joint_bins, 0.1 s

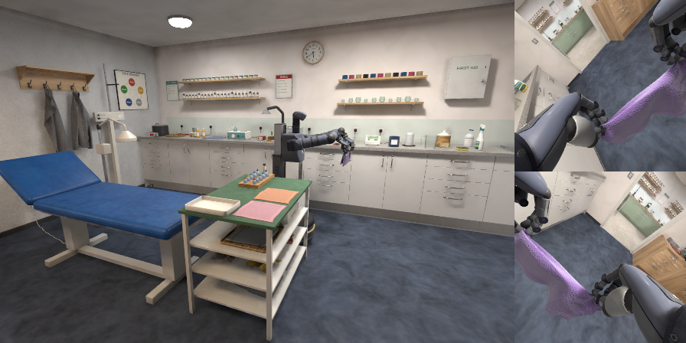R joints 101 -8 -87 83 63 -95 91, 507 162 173, 2 0 -100, 100 -4 2, 0, tips 15 47 121, 25 55 125, 1 52 124, -10 43 56, -22 42 51. L joints 77 73 -59 103 84 -71 10, 544 359 173, 2 -1 -100, -94 33 -2, 1, tips 13 -42 122, 24 -57 125, 5 -60 125, -10 -42 56, -22 -42 51. Torso joints 543. Base. Camera 594 -2551 625, -34 91 -24, 94 35 -1

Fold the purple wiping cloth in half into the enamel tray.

128 128 128 128 128 128 128 0 128 128 128 128 128 128 128 128 128 128 128 128 128 128 128 128 128 128 128 128 128 128 0 128 128 128 128 128 128 128 128 128 128 128 128 128 128 128 128 152 128 128
